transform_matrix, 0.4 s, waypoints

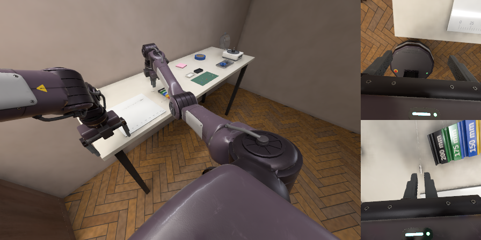R 725 -443 59, 22 -6 -97, -94 26 -23, 13. L 474 -66 67, 0 0 -100, 0 -100 0, 110. Camera 113 -60 459, 48 -50 -72, -72 -70 0
right matrix: -0.263 -0.940 0.217 0.725 -0.965 0.257 -0.059 -0.443 0.000 -0.225 -0.974 0.059; gripper: 0.013
left matrix: 1.000 0.000 -0.002 0.474 0.000 -1.000 0.002 -0.066 -0.002 -0.002 -1.000 0.067; gripper: 0.110

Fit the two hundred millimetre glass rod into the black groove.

right matrix: -0.263 -0.940 0.217 0.731 -0.965 0.256 -0.059 -0.449 0.000 -0.225 -0.974 0.046
left matrix: 1.000 0.000 -0.002 0.474 0.000 -1.000 0.002 -0.066 -0.002 -0.002 -1.000 0.066
